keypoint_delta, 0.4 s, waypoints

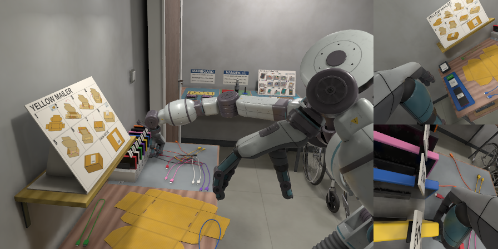R -181 798 1578, -19 91 -38, 54 41 73, 0, tips 22 53 132, 28 65 137, 9 56 78. L 152 346 538, 0 100 0, 100 0 -7, 119, tips 21 14 152, 30 -130 154, 6 -130 154. Base. Camera 825, 1 35 94, 100 -2 0

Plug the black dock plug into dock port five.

R506499500501500500501500500t505514492i504483489m500500497 L501500500 B500500500
